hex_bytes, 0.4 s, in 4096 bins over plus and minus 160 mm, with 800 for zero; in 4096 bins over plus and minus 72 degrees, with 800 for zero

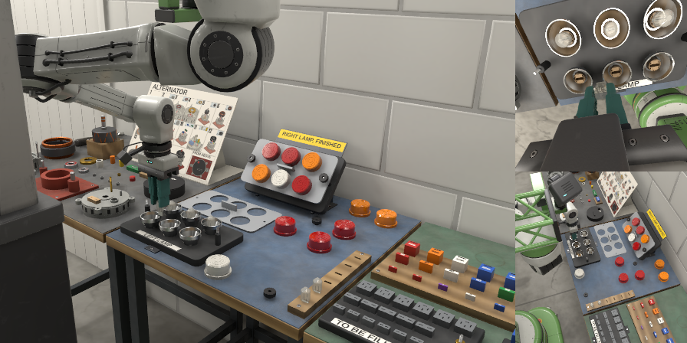R -233 508 1161, 0 100 0, 78 -1 -62, 17. Base. Camera 613, 1 35 94, 100 -2 0

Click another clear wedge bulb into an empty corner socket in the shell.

8046337F7800800800FFF800800800
